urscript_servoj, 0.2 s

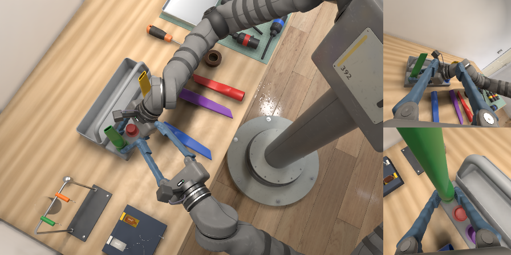R joints 36 30 -37 99 50 -90 -124, 680 -214 872, 66 5 -75, 12 -99 4, 34. L joints 59 24 -57 91 -86 46 -32, 592 -123 1094, 15 -97 -19, -90 -21 38, 46. Camera 600 83 1775, -14 -26 -96, -89 45 1
servoj([0.6307, 0.5255, -0.6390, 1.7274, 0.8676, -1.5628, -2.1606]) # right
rq_move(185) # right
servoj([1.0319, 0.4132, -0.9893, 1.5921, -1.5086, 0.7949, -0.5566]) # left
rq_move(160) # left

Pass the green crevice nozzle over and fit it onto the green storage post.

servoj([0.6396, 0.5245, -0.6364, 1.7334, 0.8897, -1.5895, -2.1523]) # right
rq_move(255) # right
